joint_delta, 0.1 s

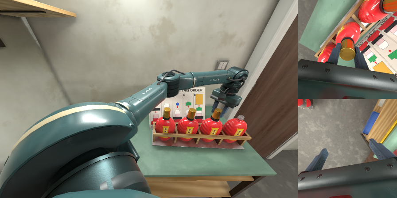R joints -22 125 34 115 -58 83 -140, 377 -299 344, 0 0 -100, 0 100 0, 110. L joints 92 23 -87 51 -91 94 -158, 617 208 239, 0 0 -100, 11 99 0, 35. Torso joints 439. Base. Head 56 32. Camera 79 74 588, 47 70 -54, 83 -56 0

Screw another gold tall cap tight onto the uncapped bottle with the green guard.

R499501500499500500500500 L498500500501499498450515 B500500500
